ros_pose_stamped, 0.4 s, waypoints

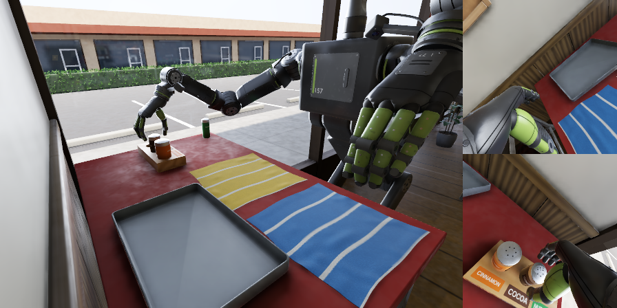R 609 -356 900, -3 -3 -100, 100 8 -3, 61, tips 15 9 124, 21 85 125, 4 84 125, -12 85 122, -28 87 109. L 474 364 1022, 0 0 -100, -100 0 0, 96, tips 15 12 123, 21 -106 124, 4 -106 125, -13 -107 122, -28 -104 102. Base. Camera 793 508 1158, -47 -79 -38, -85 52 -4
right_pose: {position: {x: 0.6090, y: -0.3565, z: 0.9003}, orientation: {x: 0.677, y: 0.736, z: -0.019, w: 0.000}}
right_gripper: {position: 0.0606}
right_thumb: {thumb_x: 0.0152, thumb_y: 0.0090, thumb_z: 0.1245}
right_index: {index_x: 0.0215, index_y: 0.0848, index_z: 0.1251}
right_middle: {middle_x: 0.0039, middle_y: 0.0845, middle_z: 0.1254}
right_ring: {ring_x: -0.0123, ring_y: 0.0846, ring_z: 0.1217}
right_little: {little_x: -0.0275, little_y: 0.0871, little_z: 0.1092}
left_pose: {position: {x: 0.4742, y: 0.3643, z: 1.0220}, orientation: {x: 0.707, y: -0.707, z: -0.001, w: 0.001}}
left_gripper: {position: 0.0960}
left_thumb: {thumb_x: 0.0151, thumb_y: 0.0120, thumb_z: 0.1231}
left_index: {index_x: 0.0211, index_y: -0.1057, index_z: 0.1242}
left_middle: {middle_x: 0.0040, middle_y: -0.1062, middle_z: 0.1253}
left_ring: {ring_x: -0.0125, ring_y: -0.1069, ring_z: 0.1215}
left_little: {little_x: -0.0281, little_y: -0.1044, little_z: 0.1022}
base: {forward: 0.0000, left: 0.0000, turn_left: 0.000}

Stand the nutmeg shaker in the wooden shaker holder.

right_pose: {position: {x: 0.5699, y: -0.3753, z: 0.9532}, orientation: {x: 0.673, y: 0.740, z: -0.016, w: -0.001}}
right_thumb: {thumb_x: 0.0151, thumb_y: 0.0092, thumb_z: 0.1245}
right_index: {index_x: 0.0214, index_y: 0.0852, index_z: 0.1260}
right_middle: {middle_x: 0.0039, middle_y: 0.0847, middle_z: 0.1254}
right_ring: {ring_x: -0.0122, ring_y: 0.0848, ring_z: 0.1217}
right_little: {little_x: -0.0272, little_y: 0.0872, little_z: 0.1092}
left_pose: {position: {x: 0.4743, y: 0.3648, z: 1.0218}, orientation: {x: 0.707, y: -0.707, z: -0.001, w: 0.001}}
